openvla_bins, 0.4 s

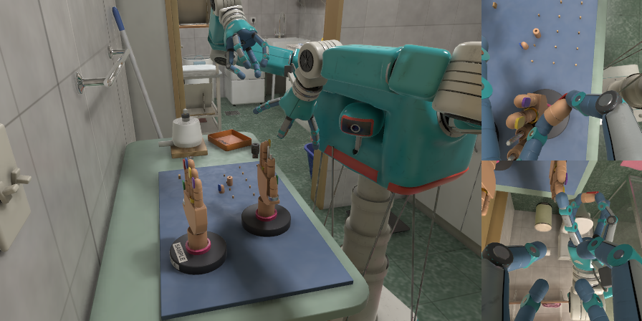R 27 -219 820, 31 90 -30, 84 -40 -36, 42, tips 0 -28 123, 28 0 123, 0 28 123, -28 0 123. L 109 -76 833, -22 56 80, 50 -64 58, 20, tips 0 15 123, 84 0 118, 0 -19 124, -83 0 118. Base. Camera 526, -1 -91 -41

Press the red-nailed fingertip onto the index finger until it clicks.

128 128 128 128 128 128 85 128 128 128 128 128 128 128 128 128 128 128 128 115 108 121 156 96 87 10 128 128 128 128 128 128 128 128 128 128 128 128 128 128 128
